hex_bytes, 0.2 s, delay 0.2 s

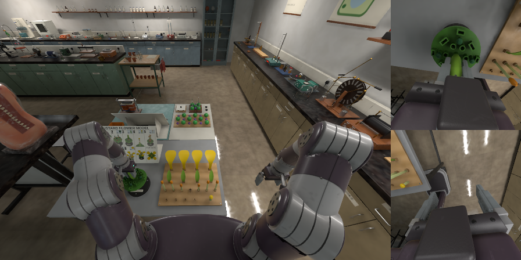R 374 669 293, 0 100 0, 100 0 0, 94. L -389 750 374, 0 100 -1, 100 0 0, 27. Base. Camera 898, 0 70 71, 100 0 0

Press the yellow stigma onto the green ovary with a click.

80080080080080080000080080080080080080098D800800800
